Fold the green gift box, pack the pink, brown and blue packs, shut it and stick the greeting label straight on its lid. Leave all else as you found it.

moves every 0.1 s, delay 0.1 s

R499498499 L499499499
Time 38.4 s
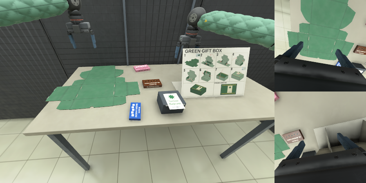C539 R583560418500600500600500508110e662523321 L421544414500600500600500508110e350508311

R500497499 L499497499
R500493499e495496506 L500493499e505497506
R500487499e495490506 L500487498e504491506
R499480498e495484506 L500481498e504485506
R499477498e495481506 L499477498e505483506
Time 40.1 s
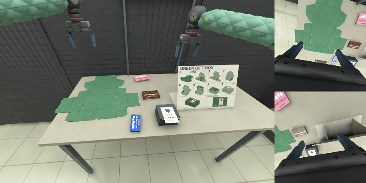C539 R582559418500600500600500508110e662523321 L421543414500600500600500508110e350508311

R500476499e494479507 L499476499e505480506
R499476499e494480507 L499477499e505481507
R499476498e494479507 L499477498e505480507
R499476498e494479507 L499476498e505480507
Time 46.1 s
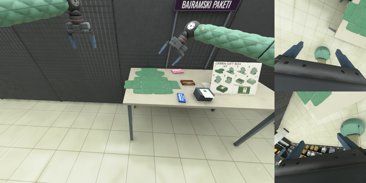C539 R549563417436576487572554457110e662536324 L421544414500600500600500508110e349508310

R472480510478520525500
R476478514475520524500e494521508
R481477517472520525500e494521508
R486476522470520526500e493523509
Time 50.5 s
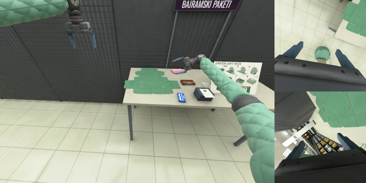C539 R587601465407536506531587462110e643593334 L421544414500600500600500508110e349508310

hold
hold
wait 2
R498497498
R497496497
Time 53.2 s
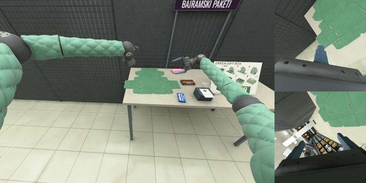C539 R586601464407536506531587462110e643593333 L489591449501578563553553434000e386525342

L547538502509510510500e549524522
L547540500509510510500e552525521
L545543497508510511500e551527518
L543542495508509511500e551529516
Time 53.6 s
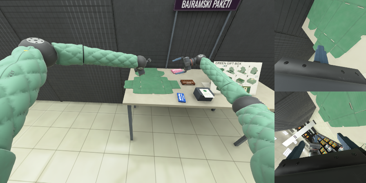C539 R586601464407536506531587462110e643593333 L510608451500569572533568435000e404532351

L543544492507509511500e550530513
L542545491507509511500e552530511
L539546489506509511500e549532508
L536543488506509510500e547531506
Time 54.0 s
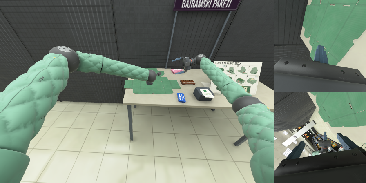C539 R586601464407536506531587462110e643593333 L528627449500562579512578439000e422541356

L523527490504506506500
L508507496
hold
hold
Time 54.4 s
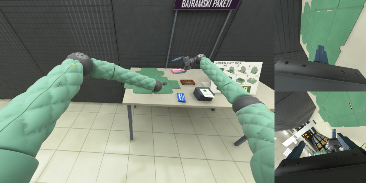C539 R585601464407536506531587462110e642593333 L538639446501557582499582443000e433547357

hold
hold
L499498498
L498497498
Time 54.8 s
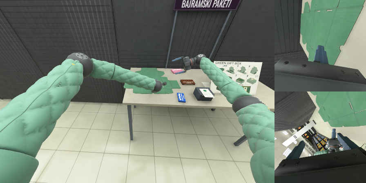C539 R586601464407536506531587462110e643593333 L538639446501557582500582443000e434548357

hold
hold
hold
hold
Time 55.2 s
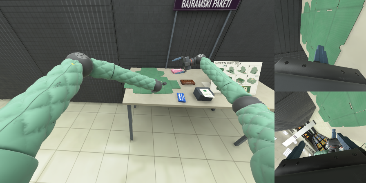C539 R586601464407536506531587462110e643593333 L538639446501557582500582443000e433547357

Re488499509 Le500522500
Le491537499
Le489544498
Le492544497
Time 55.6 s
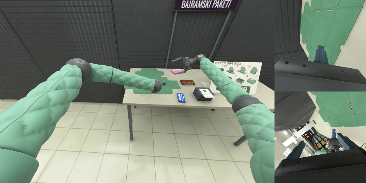C539 R586602464407536506531587462110e642593333 L538640446501557582500582443000e430555357

Le494546496
Le497544495
Le497545493
Le499545492
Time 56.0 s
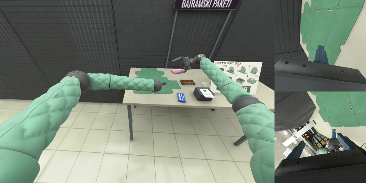C539 R586601464407536506531587462110e643593333 L538639446501557582500582443000e424569355

Le503543492
Le505542491
L499498499e505543489
Le507542488
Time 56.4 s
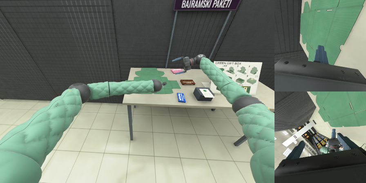C539 R586601464407536506531587462110e643593333 L538639446501558582500582442000e422586352

Le509540488
Le511540487
Le512534488
hold
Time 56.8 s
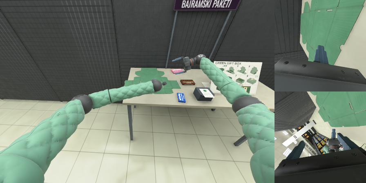C539 R586601464407536506531587462110e643593333 L538639446501558582500582442000e422602347

hold
hold
hold
Re485505510
Re480512511
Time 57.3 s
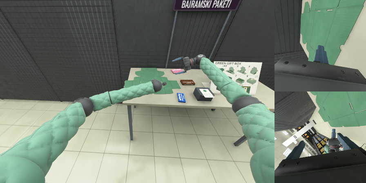C539 R586601464407536506531587462110e643593334 L538639446501557582500582443000e423606345

Re476517511
Re475516511
Re474515512
Re474514512
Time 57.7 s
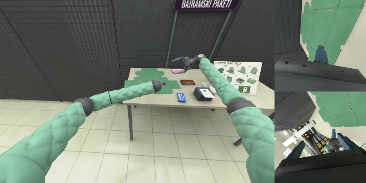C539 R586601464407536506531587462110e638599334 L538639446501557582500582443000e423606345

Re472514512
Re472511513
Re476506512
hold
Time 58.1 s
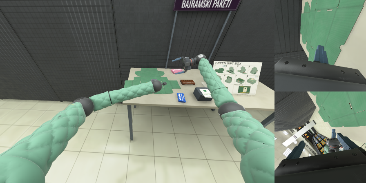C539 R586601464407536506531587462110e630607336 L538639446501557582500582443000e423606345

hold
hold
L499511501500499500500
L498523504500498500500
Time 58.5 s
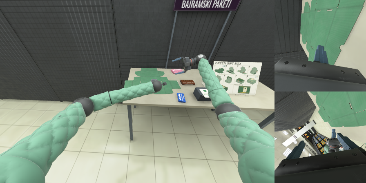C539 R586601464407536506531587462110e628608336 L538639446501557582500582443000e423606345

L498530505
L499528505500499500500
L499520503500499500500
L499511500
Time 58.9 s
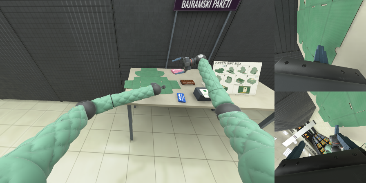C539 R586601464407536506531587462110e628608336 L538651448499557582501582443000e426611343

L499506499
L499505497
L499502490
L499499482
